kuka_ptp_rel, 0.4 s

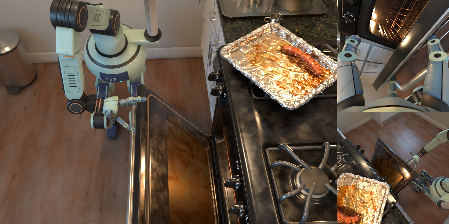R joints 12 30 123 75 79 13, 381 150 428, 0 95 -30, -1 -30 -95, 142, tips 0 -82 147, 72 43 146, -72 43 146. Torso joints 21. Camera 1168 268 1467, -60 0 -80, 3 100 -2

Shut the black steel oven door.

PTP_REL {A1 -10.25, A2 -5.92, A3 2.61, A4 9.52, A5 0.26, A6 3.68}
GRIP(134.4)
SET_index({index_x -0.7, index_y -1.1, index_z 0.2})
SET_middle({middle_x 0.6, middle_y -1.2, middle_z 0.4})
